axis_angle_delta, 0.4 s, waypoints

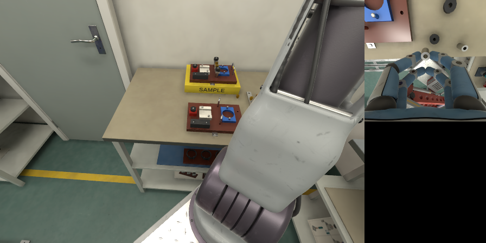R 390 -335 83, 0 -1 -100, -68 -73 1, 13, tips 18 -14 146, 18 15 146, -18 7 144, -18 -7 144. Base. Camera 287 141 543, 53 -42 -74, -63 -78 0

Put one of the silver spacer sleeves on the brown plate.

position: 13.7 6.9 3.0; rotation: 0.55 -0.43 0.71 0.7; gripper: 0.0; thumb: 0.0 0.7 -0.3; index: 0.0 -1.0 -0.4; middle: 0.0 -0.2 -0.1; ring: 0.0 0.2 -0.1
base: 0.0 0.0 0.0
